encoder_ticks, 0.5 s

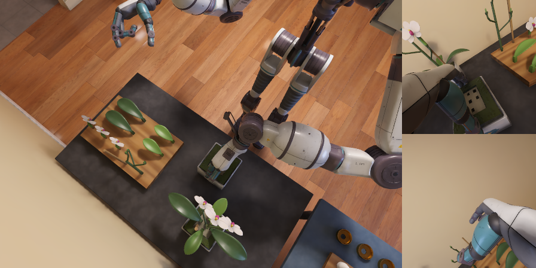R joints -6 20 44 138 56 -60 61, 481 -443 488, 72 63 -29, 67 -73 8, 57, tips 22 3 154, 22 106 155, 8 55 93. L joints 53 33 -77 113 16 -81 77, 570 -5 145, 1 -3 -100, -100 2 -1, 119, tips 21 15 151, 30 -131 153, 6 -129 155. Torso joints 567. Base. Camera 786 57 1147, -26 -19 -95, -59 81 0
1984,2276,2543,3619,2690,1369,2742,57,22,3,154,22,106,155,8,55,93,2650,2426,1174,3337,2229,1131,2923,119,21,15,151,30,-131,153,6,-129,155,567,0,0,2048

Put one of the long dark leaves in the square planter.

1914,2170,2404,3612,2334,1481,2859,30,22,21,153,23,85,155,8,55,93,2650,2480,1218,3425,2262,1084,2972,119,21,22,147,30,-138,149,6,-138,150,567,0,0,2048
